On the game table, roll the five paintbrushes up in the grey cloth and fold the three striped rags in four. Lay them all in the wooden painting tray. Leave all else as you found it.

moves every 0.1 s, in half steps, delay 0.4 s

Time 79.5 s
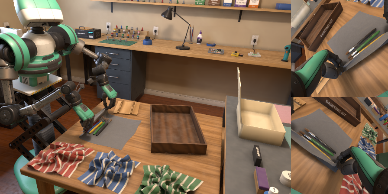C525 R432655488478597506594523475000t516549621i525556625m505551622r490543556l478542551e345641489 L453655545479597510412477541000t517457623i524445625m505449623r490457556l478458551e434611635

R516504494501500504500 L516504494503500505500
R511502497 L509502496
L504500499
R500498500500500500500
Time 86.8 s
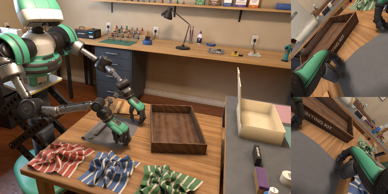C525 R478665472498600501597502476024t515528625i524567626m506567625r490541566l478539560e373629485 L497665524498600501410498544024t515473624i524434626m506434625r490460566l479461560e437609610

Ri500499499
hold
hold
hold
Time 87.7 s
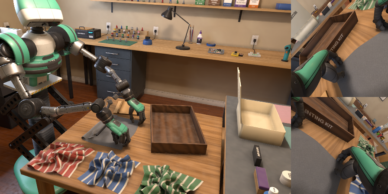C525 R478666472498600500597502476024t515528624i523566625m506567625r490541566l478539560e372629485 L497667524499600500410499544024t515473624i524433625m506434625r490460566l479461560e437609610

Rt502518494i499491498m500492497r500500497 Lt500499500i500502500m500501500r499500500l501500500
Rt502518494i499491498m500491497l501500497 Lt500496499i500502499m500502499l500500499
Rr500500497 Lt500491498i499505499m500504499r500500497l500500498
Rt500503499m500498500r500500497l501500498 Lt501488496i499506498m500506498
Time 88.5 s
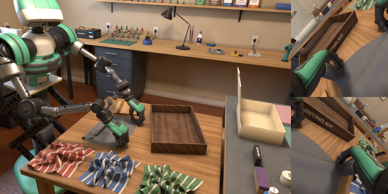C525 R478667472498600501597502476000t517547620i523556623m506554622r491540563l479539557e372630485 L497667524499600500410499544008t515464623i524441624m506441624r490460565l479461559e437610610

Rt499495502i501502501m500502502 Li501494502m500497501r500500501l500500501
Rt499496502r500501501l500501501 Lt500502500
Rt500497501m500502501l500500502 L502506501i501495501
R498506499t500496501i500504501m500504501r500500502 L500506500t500506500i500489501m500492500
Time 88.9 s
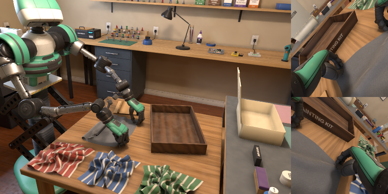C525 R478666472498600501597502476000t516543622i523556624m506556623r490540559l479540554e372630485 L496667524498600500410498544008t515464624i523442625m506441625r490460565l479461559e437610610

R496506501501500502500t500489501i500510501m500509501r500500502l500500502 L498506501501500502500t500511500i500482500m500485500
R496506501t500484501i500515501m500513501r500500502l500500502 L497506503i500480500m500484500
R496506501t500485501i501514501m500513501r500500502 L497506503i500483500m500488500
R496506501t500489500i501512501m500511501r500500502l500500502 L498504501m499493500
R496506501t500496500i501509501m500509501r500500502 L498504501
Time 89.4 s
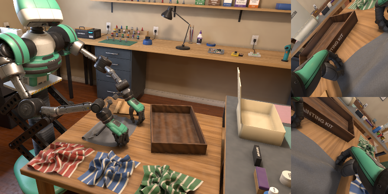C525 R478666472498600500597502476002t515539623i523556624m506557624r490541560l478541555e372630485 L496667524498600500410498544012t515467624i524440625m506440625r490460566l478461560e437610610

R496506501i500508501r500500502 L498504501501500502500i500498500m500499500
Rm500505501l500499501 Li501501500m500501501
Rr500499501 L499504502i501503500m500503501
Rm500502501r500499501l501499501 Li501505500m500504501
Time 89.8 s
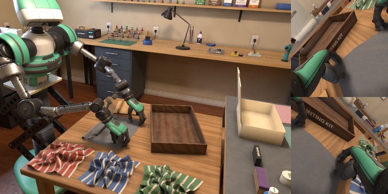C525 R477666473498600501597502476032t515523624i524569625m506570625r490541563l478540557e371630485 L495667524498600501410498544041t515478624i523421625m506422625r490460566l478461560e437610611

Ri501502500m500501501 Li500506500m500505500
R498508499i501501500r500500501 Li500506500m501504500
Rm501500501 Lm501504500
Ri500499500 Li499503500
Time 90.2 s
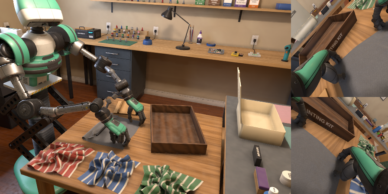C525 R476666473498600501597502476038t515521624i523574625m506575625r490541565l478540559e371630485 L495667525497600501410497544042t515478624i524420625m506422625r490460566l478461560e437610611

Rm500499501 L500506500501500498500
R498510501500500500500i500498500 L498508499499500498500
R498510501499500498500 L498508501499500498500i500501501m500500501
R498510501499500498500i500498500m500499500 L498508501499500498500
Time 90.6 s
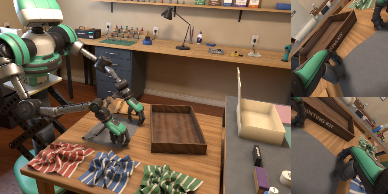C525 R476666473498600501597502476039t515521624i524575625m506574625r490540566l479539559e371630485 L495667525497600501410497544036t515478624i524427625m507428625r490460566l478461560e437610611

R498510499 Lm499499501
Rt500503500m500498500
Rt501507499i499497499m500496499r500500497l500500498
Rt500508499i499496499 Lt500501500
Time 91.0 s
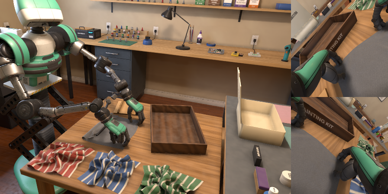C525 R476666473500600500597500476037t515521624i524573625m506574625r490540566l479539559e370631485 L495667525499600500410499544034t515478624i523428625m507429625r490460566l478461560e436610612

Rt500506499r500500497l501500497 Li500501499m500498500
Rt500503500i500499500r500500497
Rt500505499i500498500m500498500l500500498 Lt500496500i500507500m500505500
Rt501512498i500495500m500495499r500501497l500501498 Lt500496500i500504500m500505500
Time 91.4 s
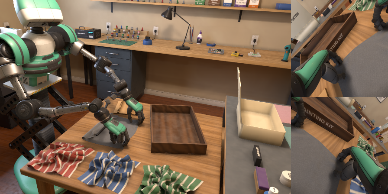C525 R476666473501600500597499476035t515522624i524572625m506572625r490540566l479539559e369631485 L495667525501600499410501544034t515478624i523428626m506429626r490460566l478461560e436611613

Rt502519495i499491499m500492498l500501498 Lt500496500i500505500
Rt501516495i499491498m500492497r500500497l500501498 Lt500496500m500503500
Rt501511496i499492498m500493498r499501497l500501498 Lt501494499i500504499m500503499
Rt500504499i500496499l500501498 Lt502485496i499507498m500506498r500500497l501500497
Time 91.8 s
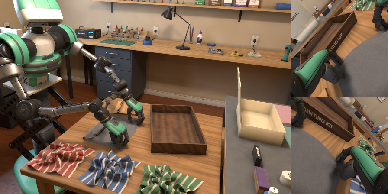C525 R476666473500600500597500476025t515528623i523568624m506568624r491540561l479539555e369631485 L495667525500600500410501544030t515476624i524432626m506431625r490460566l478461560e436611613

Rt500499502i500499501m500498501l500501498 Lt502479494i499510498m500509497
Rt499497502i500500501m500500501r500501498 Lt502484495m500507498r500500497
Rt499495503m500501502 Lt500494498r500500497l501499497
Rt499495502i501501501r500501499 Lt499502502m500500501
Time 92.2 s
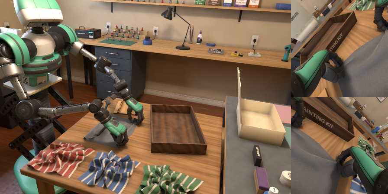C525 R476667473500600500597500476000t517545619i522559623m506559622r490541558l479541553e369631485 L495667525500600500410500544023t515473624i524436625m506435625r490460566l478461559e436611613

Rt499495502i501502501r500500501l500500501 Lt499506503i500499501m500498502r500500497
Rt500496501m500501501r500500502l501499502 Lt499507503r500500497l500500498
Rt500496501i500502501r500499503l501499503 Lr500499498
Rt500496501i500502501r500499504l501499503 Lt500504502l500499499
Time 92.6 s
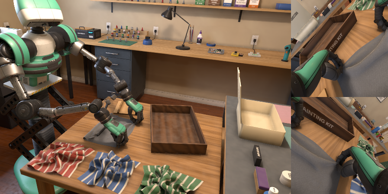C525 R476667473501600500597499476002t516541622i522558623m506559623r490542556l478542551e369631485 L495667525500600500410500544000t517456619i523444623m506443622r490460561l479460555e436611613

Rt500496501m500502501l500499503 Lt500503501i501498501r499499501l500500501
Rt500498501m500501501r500499503l500499503 Lt500503501m500499501
Rt500504499i500498500m500498500l500499501 Lt500507501i501494501m500495501r500500502
Rt501512496i499495498m500495498r500500499l500500499 L500504500501500502500t499512502i501488502m500489502r500500502l500500502
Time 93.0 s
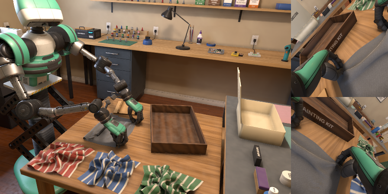C525 R476666473501600500597499476006t516538622i523558624m506559624r490542559l479541553e369631485 L495667525500600500410500544005t515463622i523444624m506442624r491459559l479460553e436611613

Rt502516494i499492497m499493497r500500497l501501498 Lt499516501i500484501m500486501l501502503
R498504499i499493498m499494497l501501498 L500502500503500505500t499515501i500485501m501487501r500500502l501502503
Rr500501497l501501498 Lt500512500i500487500m501489500r500500502l501501503
Rl500501498 L500502500503500503500t500505500i500490501m501492501r500500502l500500502
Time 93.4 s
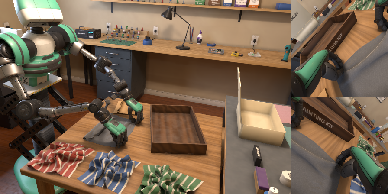C525 R476666473501600500597499476004t516539622i523558624m506558624r490541562l478539556e369631485 L495667525500600500410500544009t516465623i523442624m506440624r490459560l479460554e436611613

R500504500t501511496i499493498m500495499r500501498l500500498 Lt500501500r500500502
Rr500501498l500501498 L500502500501500502500t500498500m500497501r500500502
Ll500499501
Rt501512495i499492497m500494497r499501499l500501499 Li501499500m499500500r500500502
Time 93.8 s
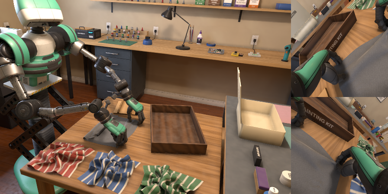C525 R476666473500600500597500476000t516544621i523557624m505555622r490541559l479541553e369631485 L495667525498600501410498544040t515481624i523427625m507426625r490459563l479462558e437610612

R500504500 Lr500501501
Li501500500m500501500
Rt501513495 Li500501500
Lm500502501
Li500502500
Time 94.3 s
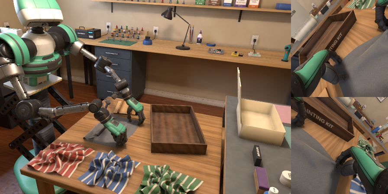C525 R476666473500600500597500476000t516544622i523556624m506554623r490543556l478542551e369631485 L494666525497600502410497544042t515480624i524423625m506423625r490459566l479461559e437610611

Ri498491497 L500504500500500500500
L498506501497500497500i500502500m500501500
L498506501497500495500m500501500
L498506501497498495500
hold
L500504500500500500500
hold
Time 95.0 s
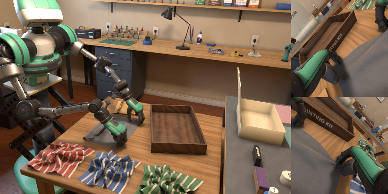C525 R476666473500600500597500476000t516544622i523556625m506554623r490543556l478542551e369631485 L495667525499600500410499544039t515480624i524426625m506426625r490460566l479461560e437610612

L500504500
hold
hold
Lt500495500i500505500m500505500
Lt500490500i500510500
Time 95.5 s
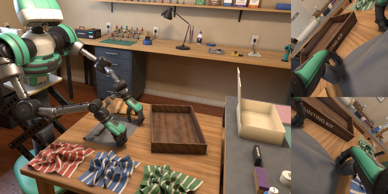C525 R476666473500600500597500476000t516544622i523556625m506554623r490543556l478542551e369631485 L494667525501600500410501544039t515480624i524426625m506426625r490460566l479461560e436611613

Li500505500m500505500
Lt500496500i500505500m500505500
Rt501513494 Lt500497500i500503500m500505500
Rm500493497 Li499502500m500501500
Lt501492498i499504499m500502499r500500498l500500498
Lt501491498i499504499m500502499r500500497l501500497
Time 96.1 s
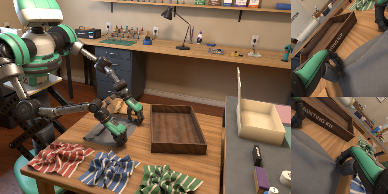C525 R476666473500600500597500476000t516544622i523556625m506554623r490543556l478542551e369631485 L494667525501600500410501544026t515473624i524433625m506432625r490460566l479461560e436611613

Lr500500497
Lr500500497l501499497
Lm500501500r500500497
Li500501500m500501500r500500497l500500498
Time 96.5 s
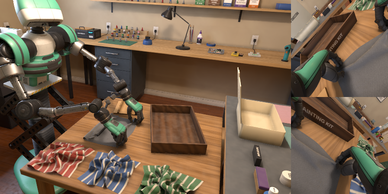C525 R476666473500600500597500476000t517544622i523556625m506554623r490543556l478542551e369631485 L494667525500600500410500544018t515469624i523437625m506435625r490460565l479461558e436611613

Lr500500497l500500498
Lt500499500i500501500m500501500r500499498
L500502500499500498500i500501500l500499498
L499502502497500495500m500501500r499499499
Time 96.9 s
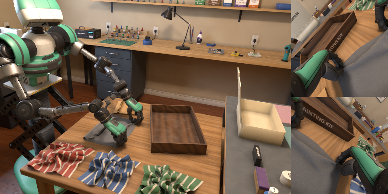C525 R476666473500600500597500476000t517544622i523556625m506554623r490543556l478542551e369631485 L494667525501600500410501544011t516464623i523439624m506437624r490460561l479460555e436611613

L499502502498500493500t500499500i500502500m500501500r499499499
L500502500497500495500m500501500
Lt500499500m500501500r500498499
L500502500t500498500i500501500m500501500
hold
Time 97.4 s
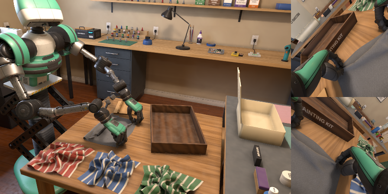C525 R476666473500600500597500476000t517544622i523556625m506554623r490543556l478542551e369631485 L494667525502600499410502544009t516464623i523440624m506438624r490459559l479459553e436611614

Li500501500m500501500
Lt500498500i500501500m500501500
Li500501500
Li500501500m500501500
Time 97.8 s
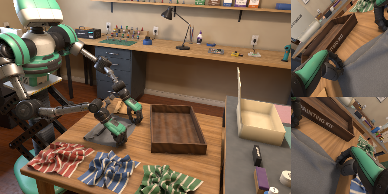C525 R476666473500600500597500476000t517544622i523556625m506554623r490543556l478542551e369631485 L494667525505600497410505544006t516462623i523442624m506440624r490457557l479459552e436612615

Lt500498500i500501500m500502500
R498502501500500500500 L501500498t500493498i500504499m500504499
R498498501501500498500 L500496500t501485494i499507497m500507497
R498492501 L498490499t501484494i499508497m500507497
R496486501499500498500 L498484501499500498500r500500499l500499499
R496482501499500496500t501514494 L496482501m499505498
R496482501499500496500 L495482503i498507498m499506497
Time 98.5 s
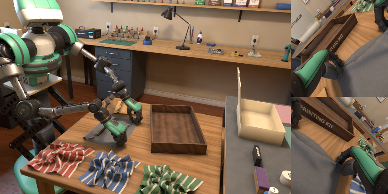C525 R476666473501600500597499476000t517544622i523556625m506554623r490543556l478542551e369631485 L494667525505600498410505544000t516458622i523445624m506444624r490457557l479459552e436612615

R498482501499500496500 L498482501
R496484501499500496500 L498484501499500498500t501490495m500507497r500499499e507490506
R496484501499500496500 L496486501
R496484501 L496484501t502489495
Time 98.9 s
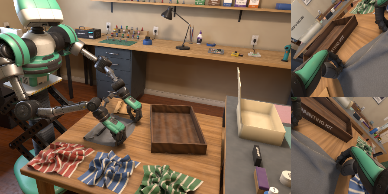C525 R475664473503600500597497476000t517544622i523556625m506554623r490543556l478542551e368632485 L494664525506600497410506544000t516454621i523446624m506445623r490457557l478458551e436612616

R496484501499500498500 L497484503i499508497
R496484501499500496500 L498484501501500498500
R498488501 L498488501
hold
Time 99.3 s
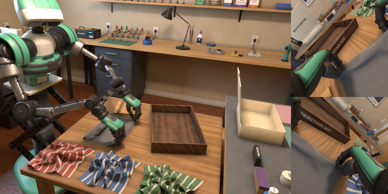C525 R475660473506600499597494476000t517544622i523556625m506554623r490543556l478542551e366632485 L493661525507600496411508544000t516454621i523447624m506446623r490457556l478458551e437610618

hold
hold
hold
hold
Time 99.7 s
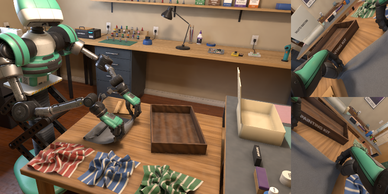C525 R474657473508600498597492476000t517544622i523556625m506554623r490543556l478542551e365633484 L493658526508600497411509544000t516454621i524447624m506446624r490457556l478458551e437609619

Lm500504498
R498498501498500499500 L498498501498500499500t499509504i500498501m501495503r500501502l500501502
R491490504499500498500 L491490504t499505504i500502501m501500503r500503510l501503508
R482482505 L484482506499500498500t499503503m500501502
R479478506499500496500 L481476507t500498501m500504501
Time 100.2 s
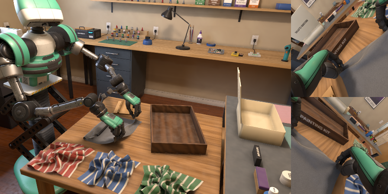C525 R474658473508600499597492476000t517544622i523556625m506554623r490543556l478542551e365633484 L493658526508600497411508544000t516453621i524447624m506448622r490457556l478458551e437609619

R479476508 L481476509499500498500t501491497i499504498m499504498r500500501l500500501
R481482507 L484482506499500498500t502483493i498508497m499507496r500500497l500499498
L491492504t502486495i498507498m499506497l501500497
R498498499500500500500 L498498501t501496499i499503500m500502500r500500497l501499497
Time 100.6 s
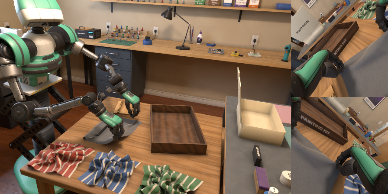C525 R472656474509600498597490476000t517544622i523556625m506554623r490543556l478542551e363633484 L491656526509600496411510544000t515459625i524448626m507447625r490460564l479461558e437610620

Lt501497499r500500497l501500498
Lt501497499i500502499m501501499l500499498
Lt500497499r500499499l500500499
Lm500501499r500500501l500500501
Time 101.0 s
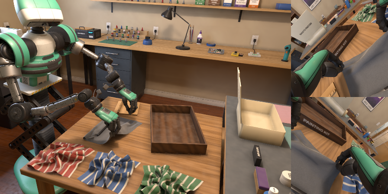C525 R469652475511599497596489476000t517544622i523556625m506554623r490543556l478542551e360634484 L488652527510599495411512544000t515455624i524449625m506449625r490460563l479461557e437609623

Lt501496499r500500502l500500502
Lr500500502l500500502
Lt501496499i500499500
Lr500500501l500500501
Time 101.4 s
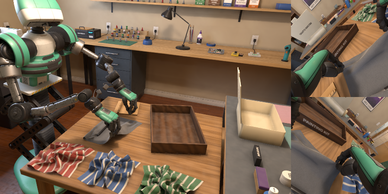C525 R469652475511599497596489476000t517544622i523556625m506554623r490543556l478542551e360634484 L488652527510599495411511544000t515458625i524451625m507449625r490459560l479460555e437609623

hold
Lt500496498
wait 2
Lt501495498m500502499
Lr500500499l501500499
Lt501494498
L500500500t500495499i502495502m500501500l500500499
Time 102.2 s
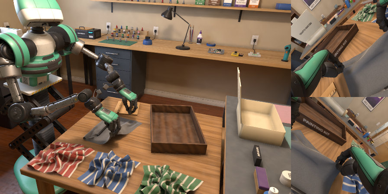C525 R469652475511599497596489476000t517544622i523556625m506554623r490543556l478542551e360634484 L488652527510599495411511544000t514459625i523452625m506449625r490459563l478460557e437609623

L505504497501500502500t500505501i503489502m500492501l500500501
L510508493503502505500t500519501i502478502m501480502r500500502l500500502
L515508492503502505500t500522500i500475500m501475501
L515506492503502505500t500521499i500480499m500482499l500500502
L513506491503502505500i499488498m499490499r499500502
L513508491503502505500
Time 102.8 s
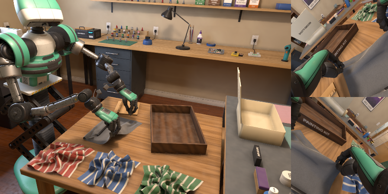C525 R469652475511599497596489476000t517544622i523556625m506554623r490543556l478542551e360634484 L489653527509600495411510544000t514460625i525447627m506445625r491459562l479460557e437609622

L511512491503502505500t501502500l500501501
L510512493503502505500i499500500r500500501
L508514494503502505500
L507514498
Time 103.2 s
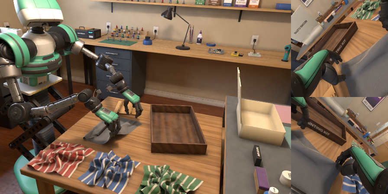C525 R469652475511599497596489476000t517544622i523556625m506554623r490543556l478542551e360634484 L491655526505600497411506545044t514483624i525423626m507423625r490459565l479460559e438608619

L504516499
L502516499500500500500
L501516498
L498516499
